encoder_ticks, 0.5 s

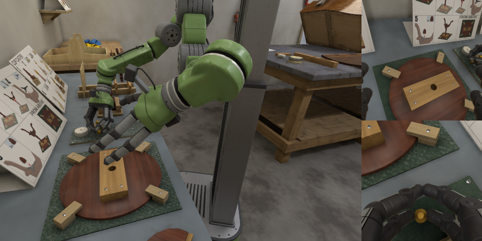R joints -32 9 34 27 61 -65 27, 443 202 48, -4 65 -76, 100 5 0, 0, tips 18 -4 147, 18 8 147, -18 13 146, -18 -17 146. L joints 103 -22 44 84 129 -161 88, 209 494 252, 80 -13 -58, -1 -98 21, 126, tips 18 74 147, 18 -74 147, -18 -74 147, -18 74 147. Torso joints 799. Base. Camera 27 859 484, 11 -87 -48, -99 -15 4
1678,2145,2437,2355,2739,1304,2351,0,18,-4,147,18,8,147,-18,13,146,-18,-17,146,3217,1795,2551,3008,3518,220,3046,126,18,74,147,18,-74,147,-18,-74,147,-18,74,147,799,0,0,2048

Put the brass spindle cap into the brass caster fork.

1773,2007,2657,2430,2799,1026,2434,0,18,0,145,18,4,145,-18,9,144,-18,-12,145,3216,1797,2550,3008,3516,222,3044,126,18,74,147,18,-74,147,-18,-74,147,-18,74,147,799,0,0,2048
